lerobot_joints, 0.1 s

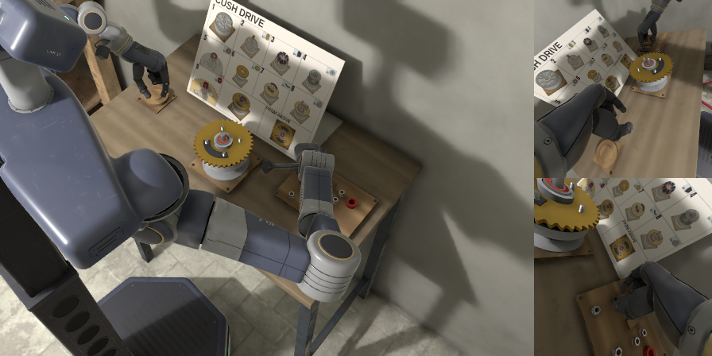R joints 56 77 -114 91 83 -28 -11, 500 -166 52, 2 3 -100, 69 73 4, 13, tips 15 27 125, 16 67 125, 6 43 75, -10 40 66, -21 39 59. L joints 89 85 -107 116 104 -43 -18, 362 225 150, -16 -21 -96, -79 62 -1, 11, tips 15 -28 125, 15 -66 126, 7 -43 74, -10 -40 66, -21 -39 59. Torso joints 660. Base. Camera -115 -685 1226, 39 40 -83, 72 -69 0
{"right_j1.pos": 55.7, "right_j2.pos": 76.8, "right_j3.pos": -114.2, "right_j4.pos": 91.1, "right_j5.pos": 82.5, "right_j6.pos": -27.9, "right_j7.pos": -10.7, "right_grip.pos": 14, "right_thumb_x.pos": 15.2, "right_thumb_y.pos": 26.7, "right_thumb_z.pos": 124.6, "right_index_x.pos": 15.6, "right_index_y.pos": 66.6, "right_index_z.pos": 125.0, "right_middle_x.pos": 6.5, "right_middle_y.pos": 43.1, "right_middle_z.pos": 74.7, "right_ring_x.pos": -9.9, "right_ring_y.pos": 40.1, "right_ring_z.pos": 66.3, "right_little_x.pos": -20.9, "right_little_y.pos": 39.2, "right_little_z.pos": 59.5, "left_j1.pos": 89.1, "left_j2.pos": 85.1, "left_j3.pos": -107.2, "left_j4.pos": 116.1, "left_j5.pos": 103.7, "left_j6.pos": -43.4, "left_j7.pos": -17.6, "left_grip.pos": 12, "left_thumb_x.pos": 15.1, "left_thumb_y.pos": -28.1, "left_thumb_z.pos": 124.5, "left_index_x.pos": 15.1, "left_index_y.pos": -65.8, "left_index_z.pos": 125.9, "left_middle_x.pos": 6.6, "left_middle_y.pos": -43.1, "left_middle_z.pos": 73.9, "left_ring_x.pos": -9.9, "left_ring_y.pos": -40.5, "left_ring_z.pos": 65.9, "left_little_x.pos": -21.0, "left_little_y.pos": -39.4, "left_little_z.pos": 59.0, "t1.pos": 659.5, "forward.pos": 0.0, "left.pos": 0.0, "turn_left.pos": 0.0}

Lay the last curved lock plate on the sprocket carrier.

{"right_j1.pos": 55.9, "right_j2.pos": 76.7, "right_j3.pos": -114.3, "right_j4.pos": 91.1, "right_j5.pos": 82.7, "right_j6.pos": -27.9, "right_j7.pos": -11.1, "right_grip.pos": 14, "right_thumb_x.pos": 15.2, "right_thumb_y.pos": 26.1, "right_thumb_z.pos": 124.9, "right_index_x.pos": 15.4, "right_index_y.pos": 66.9, "right_index_z.pos": 125.0, "right_middle_x.pos": 6.5, "right_middle_y.pos": 43.1, "right_middle_z.pos": 74.7, "right_ring_x.pos": -10.2, "right_ring_y.pos": 40.1, "right_ring_z.pos": 66.9, "right_little_x.pos": -20.6, "right_little_y.pos": 39.2, "right_little_z.pos": 59.5, "left_j1.pos": 89.2, "left_j2.pos": 85.1, "left_j3.pos": -107.2, "left_j4.pos": 116.2, "left_j5.pos": 103.7, "left_j6.pos": -43.4, "left_j7.pos": -17.6, "left_grip.pos": 11, "left_thumb_x.pos": 14.8, "left_thumb_y.pos": -27.8, "left_thumb_z.pos": 124.3, "left_index_x.pos": 14.9, "left_index_y.pos": -65.5, "left_index_z.pos": 125.9, "left_middle_x.pos": 6.6, "left_middle_y.pos": -43.2, "left_middle_z.pos": 74.1, "left_ring_x.pos": -9.9, "left_ring_y.pos": -40.2, "left_ring_z.pos": 65.3, "left_little_x.pos": -21.5, "left_little_y.pos": -39.5, "left_little_z.pos": 58.3, "t1.pos": 659.5, "forward.pos": -0.1, "left.pos": 0.0, "turn_left.pos": 0.0}
